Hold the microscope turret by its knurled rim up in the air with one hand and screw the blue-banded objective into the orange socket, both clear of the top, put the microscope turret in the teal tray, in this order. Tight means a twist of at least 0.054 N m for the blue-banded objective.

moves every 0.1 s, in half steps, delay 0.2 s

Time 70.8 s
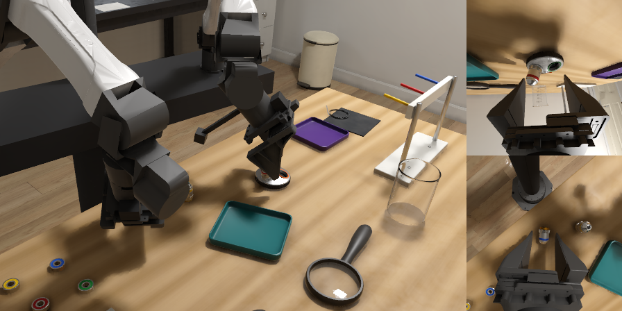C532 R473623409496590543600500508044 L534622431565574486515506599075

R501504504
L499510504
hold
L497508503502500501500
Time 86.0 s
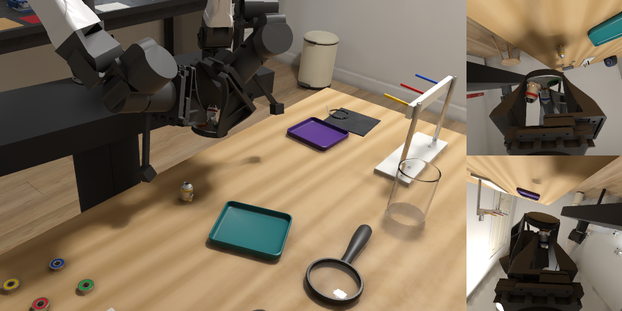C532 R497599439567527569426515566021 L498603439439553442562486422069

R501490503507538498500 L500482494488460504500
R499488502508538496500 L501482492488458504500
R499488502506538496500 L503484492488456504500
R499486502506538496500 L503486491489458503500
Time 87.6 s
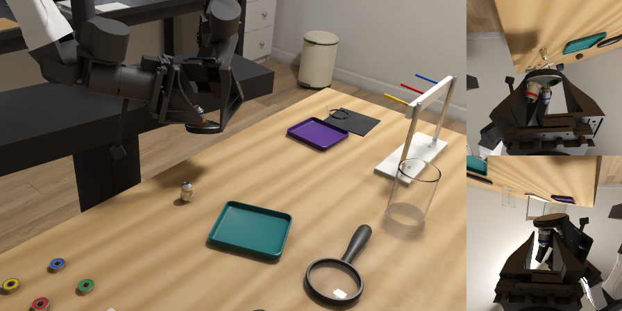C532 R497598439594523526472506596036 L497603440476546415593486467069

R500488500498496499500 L504478482492514497500
R500488500496482499507 L504476480492522497500
R502490501494466498500 L503472478491532497500
R501490496492456497500 L506472477491540495500
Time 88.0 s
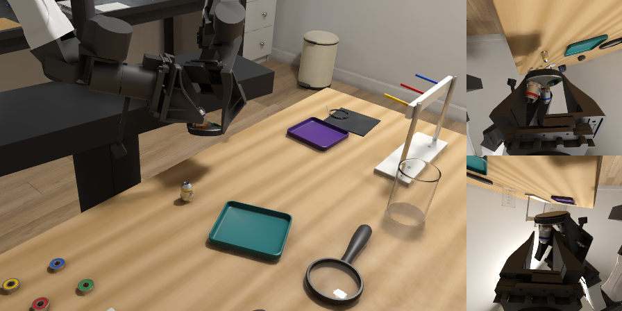C532 R497598439593524527471507595036 L497604441471548417591487460069

R502496494491450497500 L506474477493546496500
R501500496492448499500 L506476477493548496500
R501502496491448501500 L505478479493548496500
R499498496494450500500 L505478479495548496500
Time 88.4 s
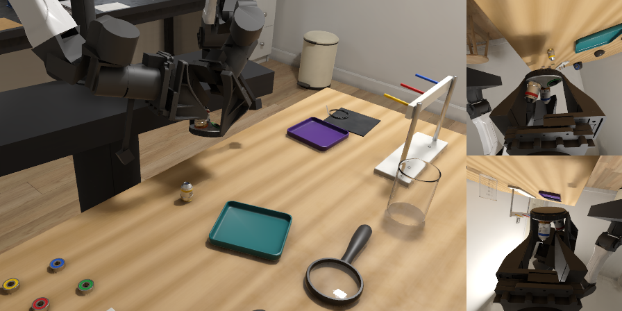C532 R498596439582524552444513582043 L498604439451549428577486438069

R499498496494450500500 L505478479495548496500
R501498496494452500500 L503480478495546496500
R501496498494460500500 L502482482494540498500
R499494497496470501500 L501482485496530501500
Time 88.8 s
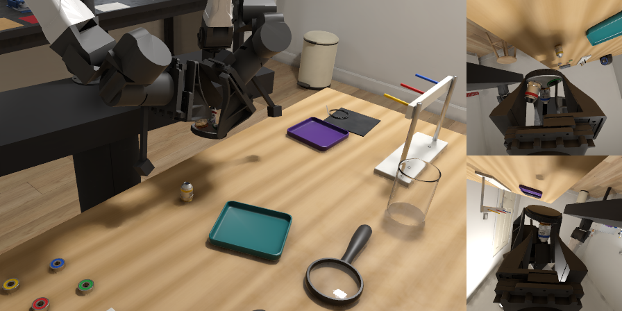C532 R497596438559528576419516557043 L499603437433552448553485417069

L499482489495518503500
R503496499500494500500
hold
hold
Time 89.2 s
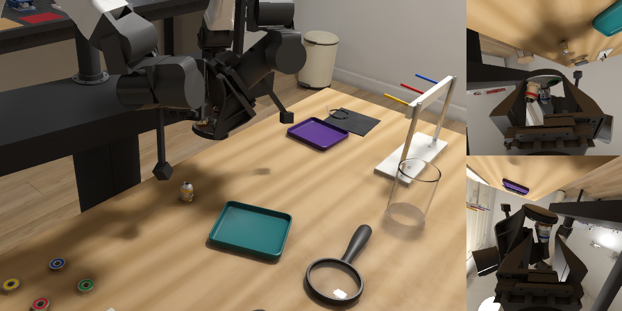C532 R497596438545531584411517542043 L499603436425554461538485409069

R502502494501502498474 L497484491494500504500
R503504492500506500500 L497486491494496504500
R502506494502514501500 L499486491492486504500
R501502496503524499500 L499486496492474506500
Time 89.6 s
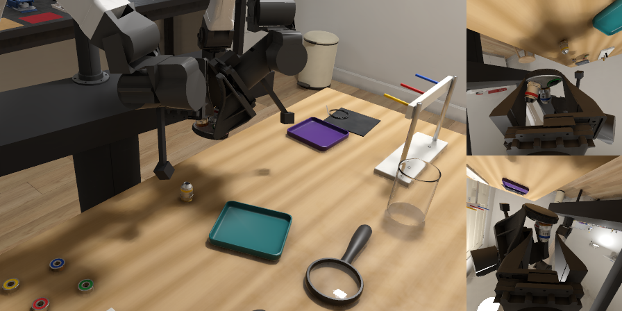C532 R498596437545531584411517542031 L499603436425554461538486409069

R501500498506538500500 L499482497489458507500
R499500496509552499496 L499482497487446508500
R501502498511560499500 L498484499486438510500
R500504500511564499500 L499484497486438510500
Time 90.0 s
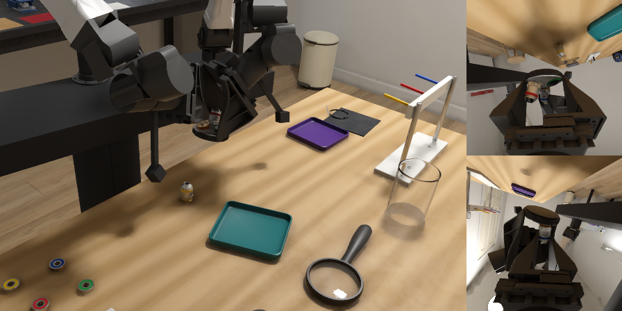C532 R498597437561528574421516559020 L499603436434551444557485419069

R500502500511564497500 L499484496486436510500
R500500500512562496500 L500480494487438508500
R500500500508550494500 L503478492485448506500
R500498500504538495500 L504476489485460506500
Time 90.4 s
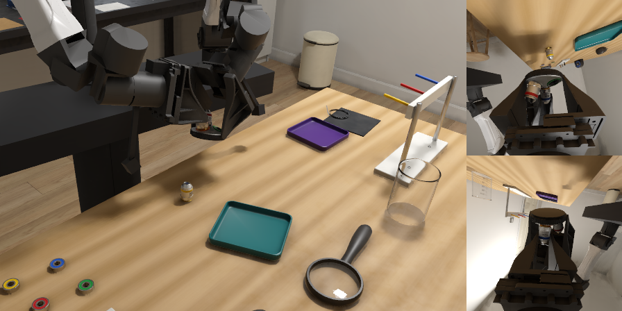C532 R499598437587523544453511588020 L497604437461545420586487451069

R500498500501522498500 L502476488486476504500
hold
hold
hold
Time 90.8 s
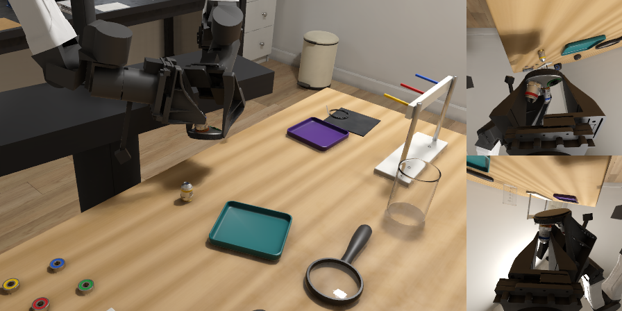C532 R499598437595520524474507596020 L497605438479542412595488471069

R502496501498498499512
R504496501498496499500 L504474487490500499500
R505496504496484501500 L507472485492512497500
R503494503494470500500 L505472485493528496500
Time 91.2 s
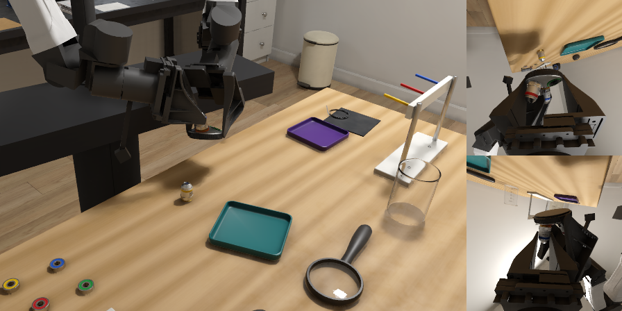C532 R499598437595521524474507596032 L497605438479542412595488471069

R500496500491452501500 L506468481494548494500
R496498499491438503500 L505472479494562492500
R492498497488430504500 L508472477497570491500
R492496499488430504500 L507476479497574489500
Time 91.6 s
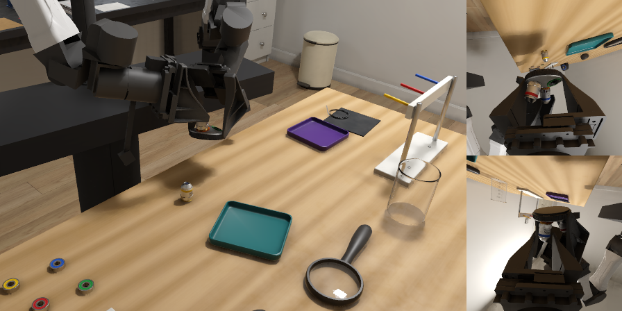C532 R499597437586523545451512587032 L498605438460546420586488450069

R492494499489432503500 L506476481497574489500
R494492498492434499500 L504476482499572491500
R496488501494444498500 L503476484497560495500
R499488504496458499500 L500478487497544497500
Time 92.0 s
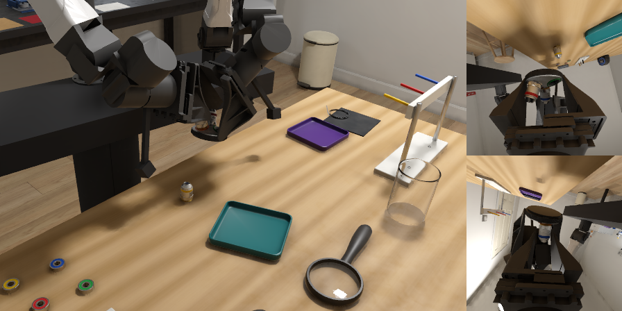C532 R498597437555530577417516553032 L499604437431553450551486415069

R499490502498478499500 L499482491496526501500
L501484492
L496486492
hold
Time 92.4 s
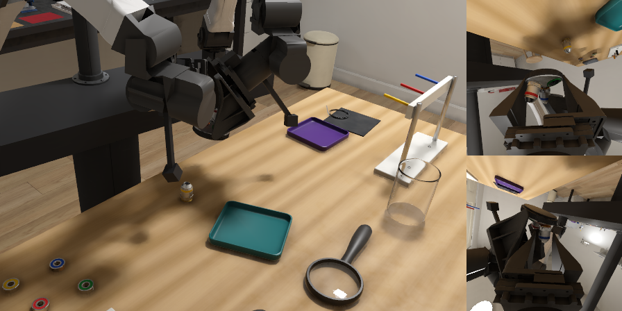C532 R497595438535532588406517531032 L500603436422556470527486405069

R503500499498500499485
R503500499498502499500 L496486492496498505500
R504502495496506501500 L496486492496494505500
R503504497498516499500 L498488493494484506500
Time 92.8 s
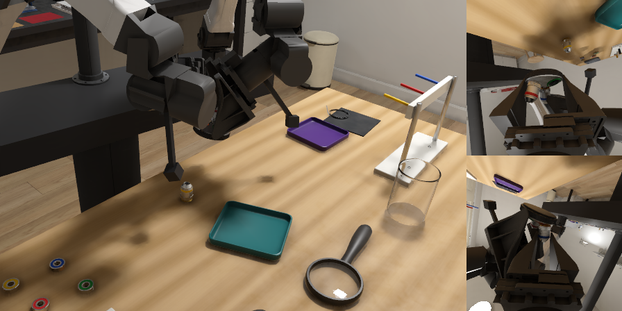C532 R497595438535532588406517531020 L500603436422556470526486405069

R503502497503528499500 L497486495491470508500
R503502499507544498497 L492484497489454509500
R504502501511558497497 L495482496486438510500
R500500500514566496497 L492480497485432512500
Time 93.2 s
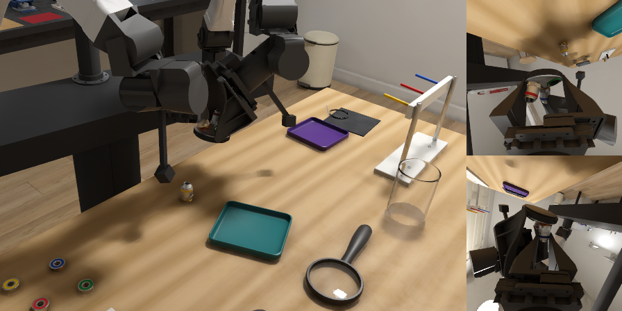C532 R498597437551531580414516548020 L500604436428553455545485412069

R499500504516568497497 L492480497485430512500
R501500504514570496497 L495478496484430511500
R503500505513568494500 L496476494482432511500
R501498503508558494500 L499474491482442511500
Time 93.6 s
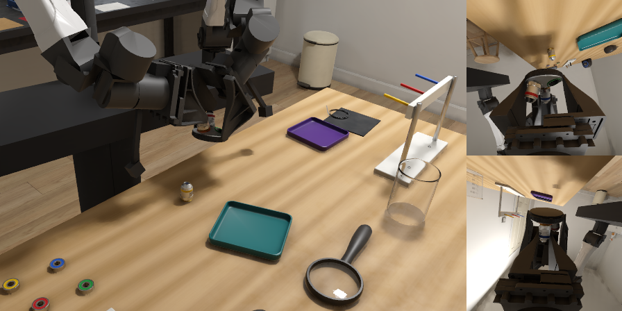C532 R499598437583524551446511583020 L498605437455547424581486443069

R499498502506542496512 L499472489484456509500
R500496500502522494500 L499468485485474506500
R499496502499508496500 L501470485
hold
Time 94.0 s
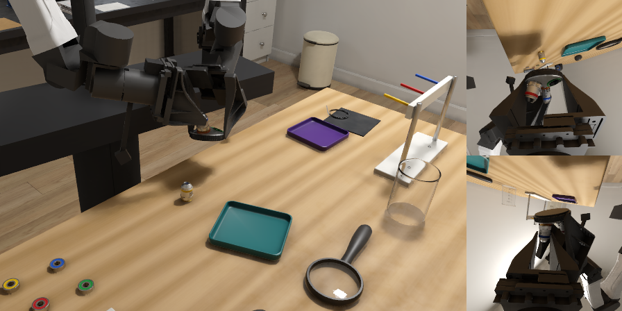C532 R499598437595520524474507596032 L498605438479543412595488471069

R499498502498498499500 L501470485487502500500
R499498502496486501500 L501468484488514498500
R499496504495470503500 L499470483491530495500
R500492500491450501500 L503468478494550492500
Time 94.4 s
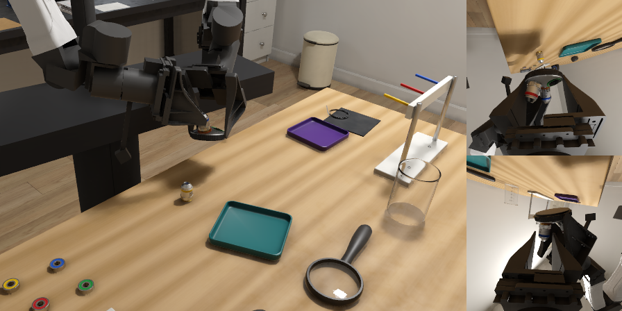C532 R499598437594520526472508596032 L498605438477543413595489470069

R499492497489436503500 L506470477495564490500
R494494498488430504500 L507470479495570490500
R494496500488428504500 L506474481497574491500
R496496499487430502500 L504476480499574489500
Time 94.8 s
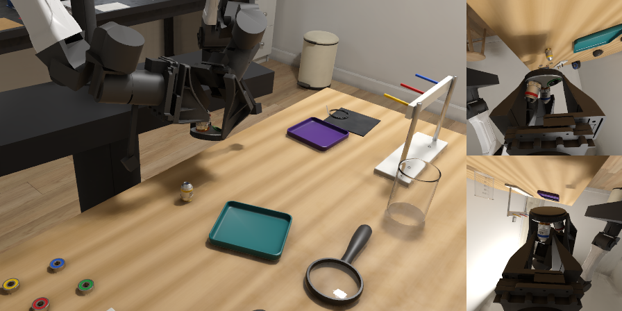C532 R498597437577525559437513576032 L499604437448548429575486436069

R498494499487434500500 L503476480499572491500
R497488501492444499500 L501478484497560495500
R497486503496458501485 L498480487496544499500
R497488503498478499500 L496482492496524501500
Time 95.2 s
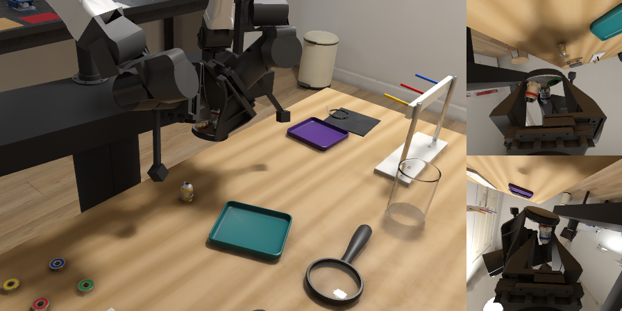C532 R498597437543532584410517540032 L499603435425554462537486408069

R501494498501498498500 L498484493495506503500
R504500495503516497500 L497486495494486504500
R506504496505528497500 L497488497493470508500
R505504497507544498496 L498486499490452509500
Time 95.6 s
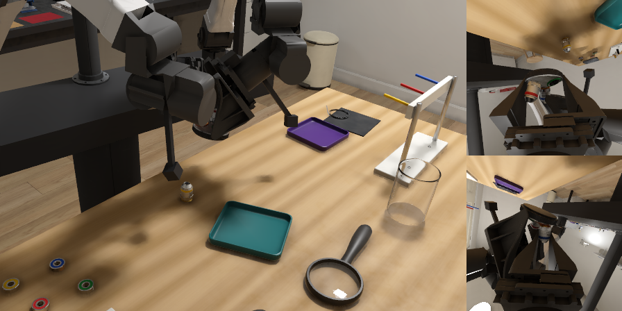C532 R497596438537533587407517533020 L499603435423555468529486405069

R504502499511558499500 L494482498488440511500
R501500496513568498500 L496480499485432512500
R500500500513572498500 L496480499485430512500
R499502502514572496500 L496482499484428511500
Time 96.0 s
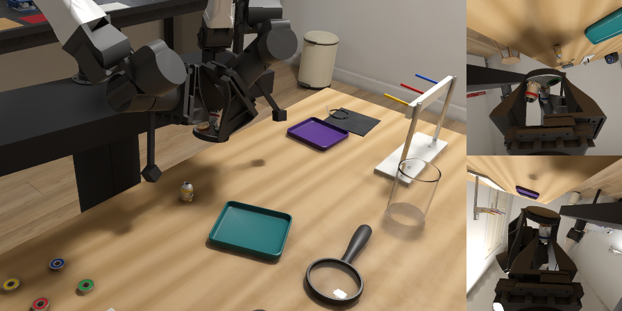C532 R499597437563528572423515562020 L499604436436551442560485421069

R500502500512570496500 L499480497484430511500
R500500500510556495500 L502478494484440509500
R499498497506542496512 L501474490485456508500
R499496497501524496500 L504472487486472504500
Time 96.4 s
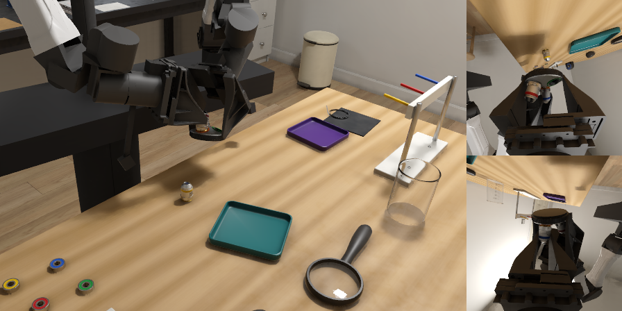C532 R499598437592521534464508593020 L498605438470544415591487461069

R499496497499510497500 L504472487
R500496500
R499496502499498497500 L499470485487504500500
R499496502498486499500 L499468483488514498500
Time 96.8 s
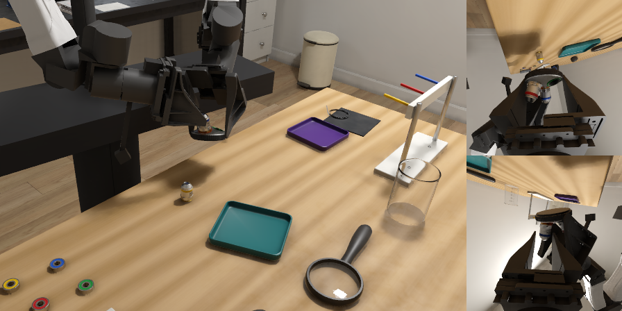C532 R499598436595520523475507596032 L498605438480543412595488473069

R498496506496470501500 L500468481491530497500
R499494502491452503500 L505468479494548494500
R498496499488438504500 L506470477495564490500
R497496497486430504500 L505472479496572488500
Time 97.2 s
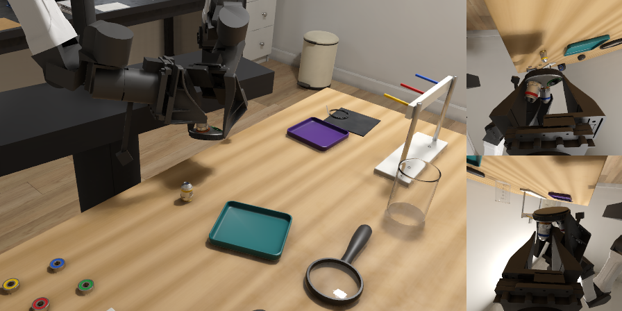C532 R499597437589521540457510590032 L498605438465545418589488456069

R494498498486428504500 L506474481497574489500
R494496498487428502500 L506476483499574491500
R496492501489432501500 L504476482498572493500
R497486503492444499500 L501478484497560495500
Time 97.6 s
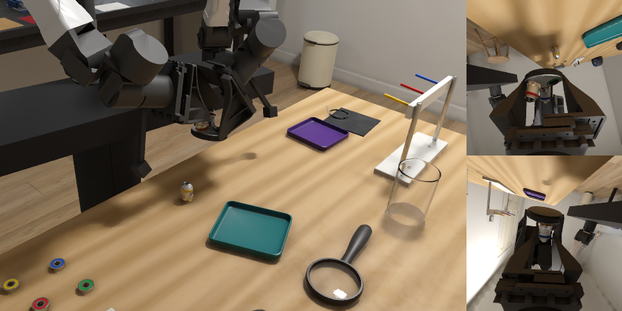C532 R498597437560530574420516558032 L499604437434552445557486419069

R496484505496458499485 L500478487497546497500
R497488501498480499500
R503494499501496498500 L496484492495504503500
R504502495503516499500 L496488492494486504500
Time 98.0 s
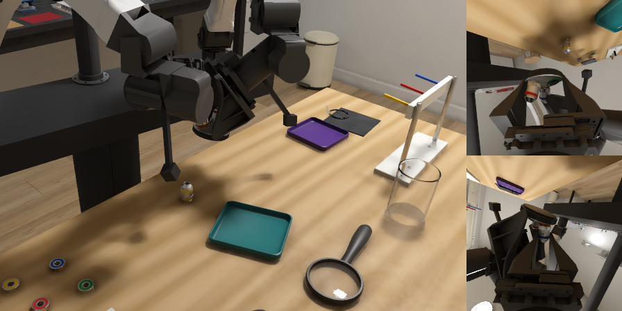C532 R497595438535533588406517531020 L500603436423555469528486405069

R507504498505528497500 L500490494491472508500
R504502499509546499497 L497486495488452511500
R504498499511558497497 L493480496486438510500
R501496498514568496497 L494478498484432511500
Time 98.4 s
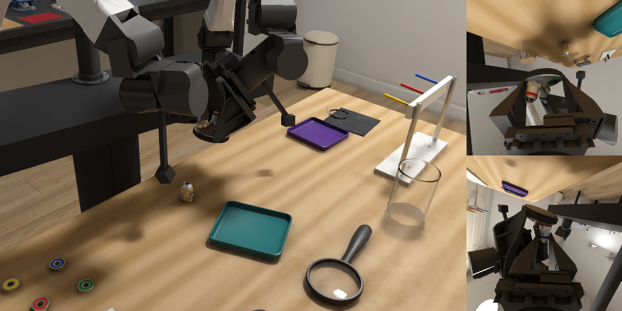C532 R498597437550531581414516548020 L499604436428553455545486412069

R500498500514570496497 L494478498484430511500
R499500502514570496500 L497480497484430511500
R502500501512568496500 L497478495484430511500
R500500500510558495500 L501476492484442509500
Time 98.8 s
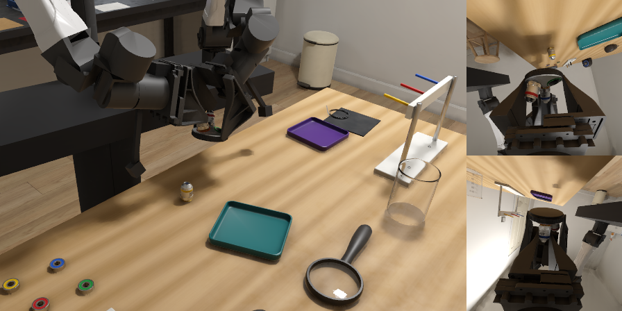C532 R499598437583523551446511583020 L498604437455547424581485443069

R500498500506544496500 L501474490485456508500
R500498500501524496500 L500472487485474506500
hold
R500496500497500497497
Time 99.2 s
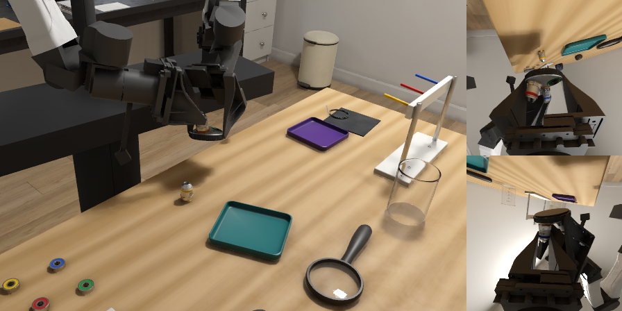C532 R499598437595520524474506596020 L498605438478543412595487471069

hold
R499496504
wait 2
R500498500499498497512
R500498500498496499500 L505472485489500501500
R501498504496484499500 L505470485490512499500
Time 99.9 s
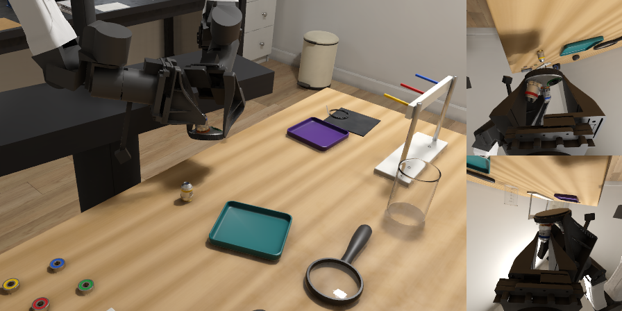C532 R499598437595520523475506597020 L497605438479542412595488471069

R501498503496470501500 L504470482492528497500
R500494500491450501500 L504468480494548494500
R498494499488436504500 L505470479495562490500
R496494499486430504500 L505472479497570491500
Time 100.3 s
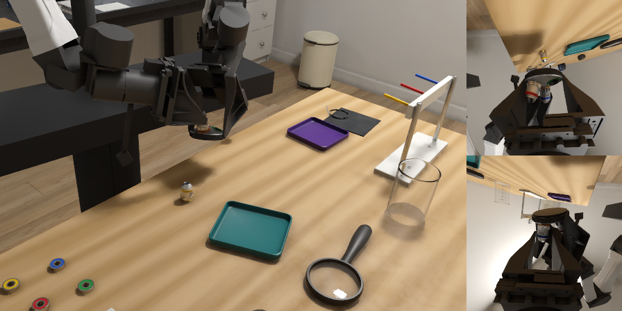C532 R499598437589521541457509590032 L498605438465545418589488455069

R494496498487430502500 L505476479497572491500
R494496500487430502500 L504476480497574491500
R496494501489432501500 L504478482499572491500
R497488501492444499500 L503478484497560495500
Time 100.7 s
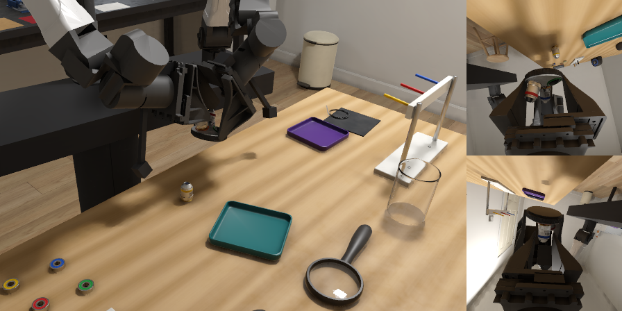C532 R498598437559529575420515558032 L499604437434551445557486419069

R499486504496460499485 L501478485497544497500
R499488504498480499500 L499480489496524501500
R501494496501496498500 L501484492495506503500
R504500495503514499500 L496488492494486506500
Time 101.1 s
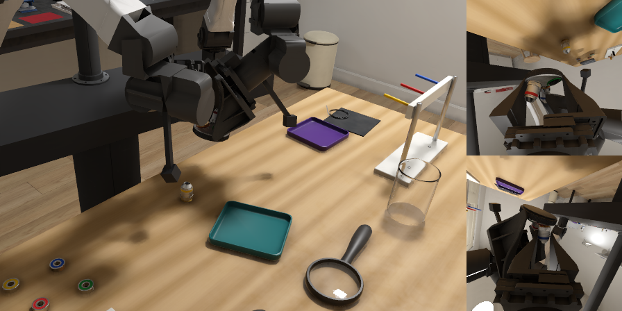C532 R497596438535533588406517531020 L500603435422555469528486405069

R505504497504528499500 L496488494491470508500
R505502497509546499496 L497484497489452509500
R504498499511558499500 L497482497486440510500
R501498498511568497500 L495482496484432509500
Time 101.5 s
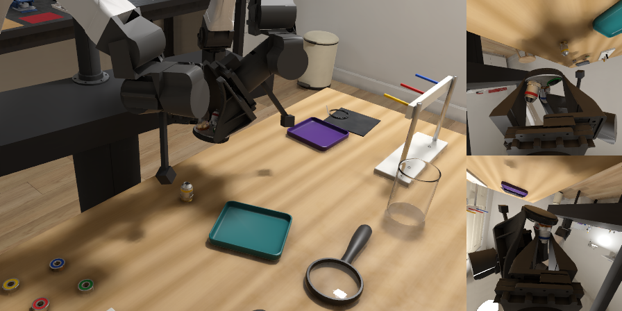C532 R498597437550531581413516547020 L499604436428553455545486412069

R500498500513570498500 L494482498485430512500
R499500502514570496500 L497482497485430512500
R501498503515568494500 L499480496484430509500
R499496502511556493500 L501476492485440508500
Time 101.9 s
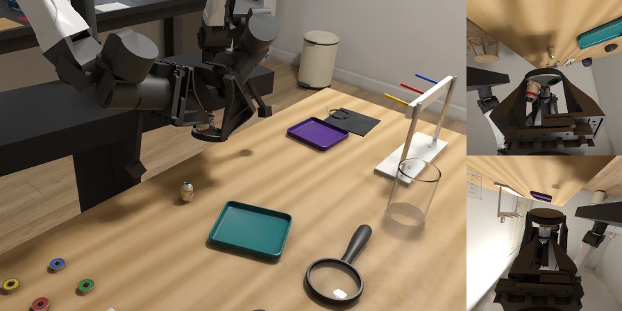C532 R499598437582524551445511583020 L498604437454546424581486443069

R499496502506542494512 L503474491485456506500
R500494500501524496500 L502472488486474504500
hold
hold
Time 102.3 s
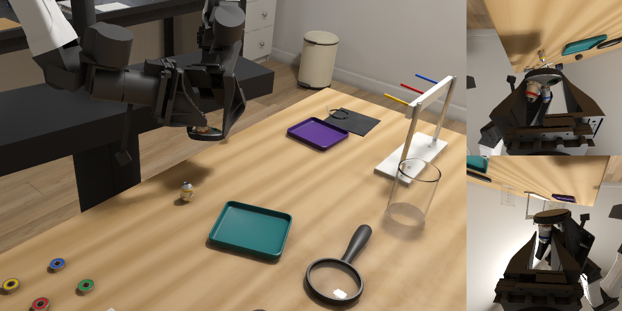C532 R499598437595520525474506596032 L498605438479543412595488471069

R499496502499496497500 L501470484487502500500
R499496502498484499500 L501468484488514498500
R499496504496470501500 L499468483491530497500
R500496500491452501500 L505468479494548494500
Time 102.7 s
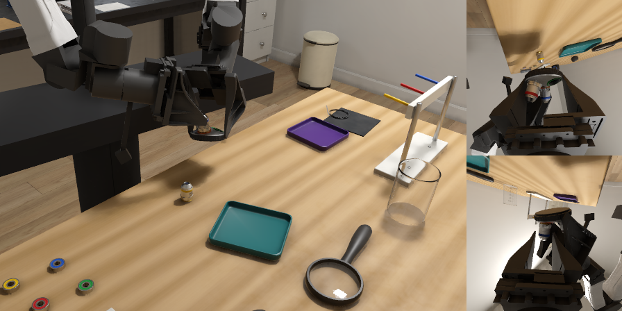C532 R499598437594520528470507595032 L498605438477543413595488469069

R498498499489438503500 L508470477495564490500
R496498499486430504500 L507472479495572490500
R494496498486428504500 L504476480497574491500
R494494498487430502500 L504478482499574491500
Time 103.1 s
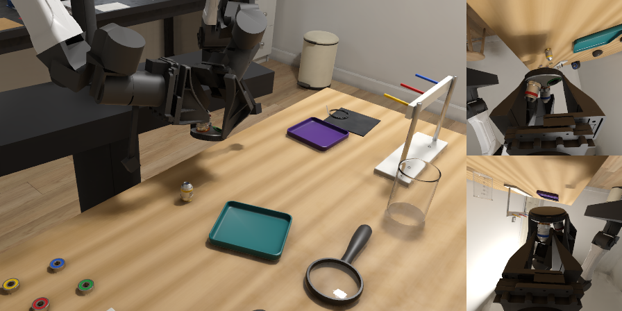C532 R499597437577525559437513576032 L499604437448548429575487436069

R496492499489434501500 L504476482499572491500
R495490503492444499500 L503476484497560495500
R496486505496458499485 L501478485497544497500
R497488503498478499500 L499482491496524501500
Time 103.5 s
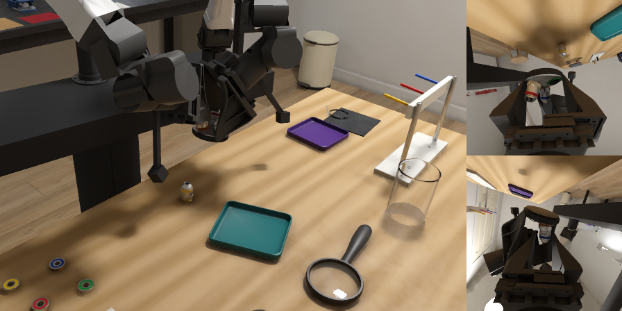C532 R498597437543532584410517540032 L499603436425554461537486408069

R501492496500498500500 L500484494495504503500
R504500495503516499500 L498488493492486504500
R505504497506528500500 L497490495492472506500
R506504500508544501496 L499488497490454509500
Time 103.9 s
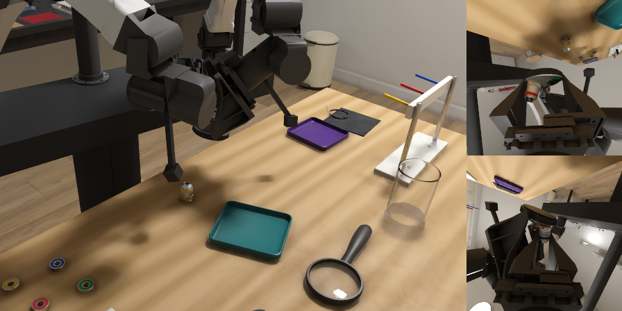C532 R497596437539533586408517535020 L499603435423555466532486406069

R506500500511558499500 L499484497486440510500
R503498499511568497500 L497480497484432511500
R500498500513570498500 L496480499485430512500
R500500500514570496500 L497480497486430510500
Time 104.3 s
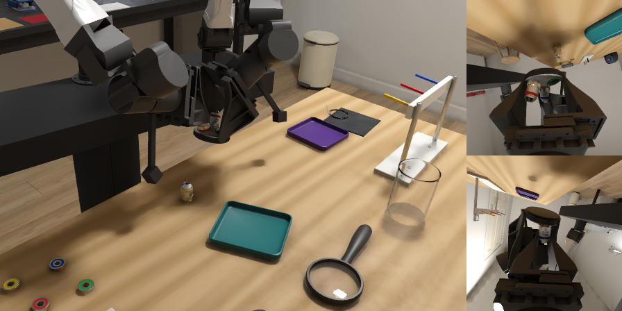C532 R499598437567527569427514566020 L499604436439549438565485425069

R500500500513568494500 L497478495484430509500
R500500500510558495500 L498476493484440509500
R500500500506542496512 L501474490485454508500
R501498498501524496500 L502472488486474504500
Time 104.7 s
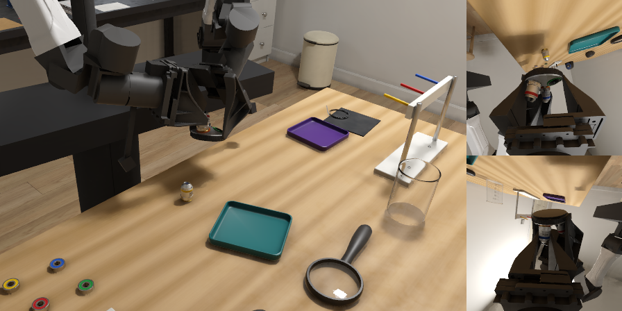C532 R499599437592521534464507593020 L498605437470544415591487462069

R500496500499510496500
L501470485
R499496502499498497500 L501468484487502500500
R499496502498486499500 L501468484488514498500
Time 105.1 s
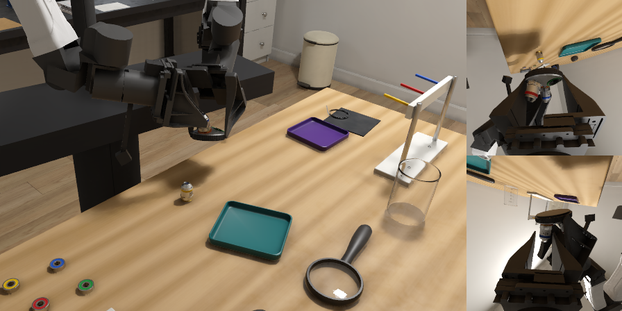C532 R499599436595519524474507596032 L498605438480543412595488472069

R498496506495470503500 L499468483491530497500
R499494502491450503500 L505468479494550494500
R498494499489438503500 L508470477495564490500
R496496499488430504500 L507472479495570490500
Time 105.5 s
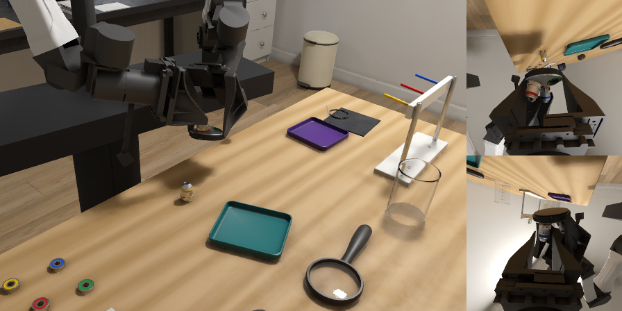C532 R499598437589522541456510590032 L498605438465545418589488455069

R494498500486428504500 L506474483497572491500
R496494501487430502500 L506476483499574491500
R496492501489432501500 L504476480499572491500
R497488501492444499500 L502478482497560495500
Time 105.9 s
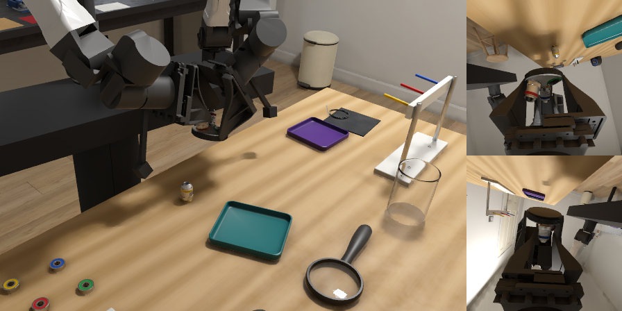C532 R498598437564528572423514563032 L499604437437550441562486423069

R497486503496460499485 L498480487497544497500
L497482491496524501500
R501494496501498498500 L499484491495504503500
R503500497503514499500 L496488494494486504500
